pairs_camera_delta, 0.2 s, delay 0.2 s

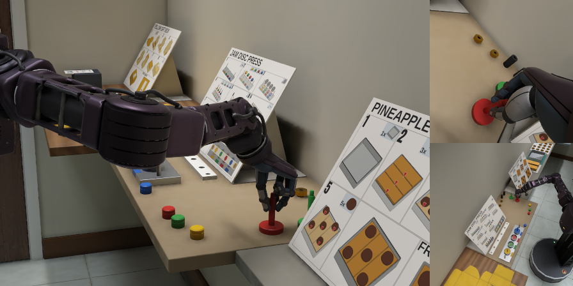R 109 115 1108, -1 96 27, 88 -12 46, 6, tips 13 27 105, 20 45 106, 5 46 106, -8 34 55, -18 33 50. Base. Camera 463, 1 -96 -27

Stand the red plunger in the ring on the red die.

position x=+0 y=-4 z=-1 grip=-6 thumb thumb_x=+1 thumb_y=+13 thumb_z=-6 index index_x=-2 index_y=-6 index_z=-3 middle middle_x=+0 middle_y=-5 middle_z=-4 ring ring_x=+0 ring_y=+0 ring_z=-3 little little_x=+1 little_y=+0 little_z=-3 | base forward=+0 left=+0 turn_left=+0.0
